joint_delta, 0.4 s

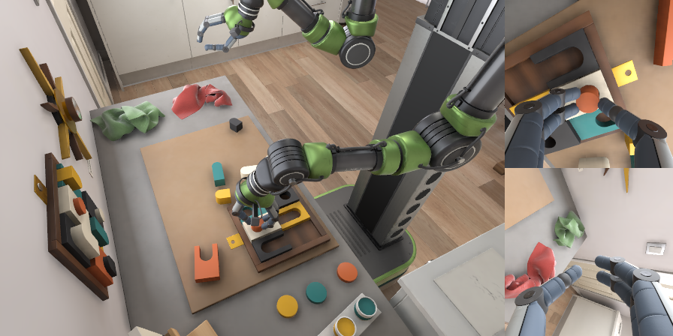R joints 25 -10 141 0 -110 0, 456 -397 1082, 78 -37 -50, 45 -22 87, 17, tips 0 -17 145, 12 16 146, -12 17 147. L joints -14 2 95 11 -61 162, 520 94 847, -3 2 -100, 87 -50 -4, 22, tips 0 20 144, 12 -19 146, -12 -19 146. Torso joints 697. Base. Camera 700 478 1542, -27 -60 -76, -91 42 -1

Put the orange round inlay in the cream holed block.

R500500500500500500499t500500500i500500500m500500500 L500500482502519496485t500492497i500507498m500506498 B500500500
